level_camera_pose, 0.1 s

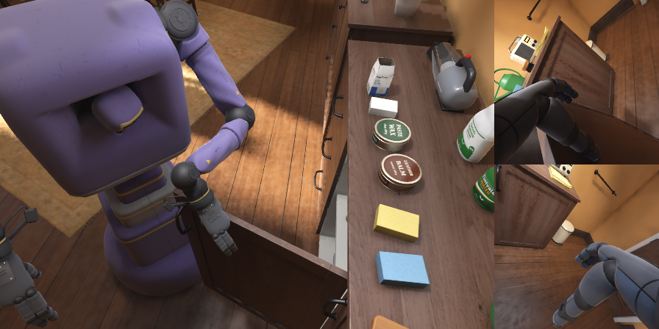R -418 643 202, -1 100 0, 55 1 -83, 83, tips 17 -11 104, 26 92 107, 7 92 107. L -82 780 401, 19 98 11, -57 1 82, 83, tips 17 10 104, 26 -92 107, 7 -92 107. Camera 1111, -1 77 64, 100 1 0
R395661301499600500555501417083t500500500i500500500m500500500 L479695350519598511443501582083t500500500i500500500m500500500

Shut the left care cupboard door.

L484695362524596513447502585082t499502500
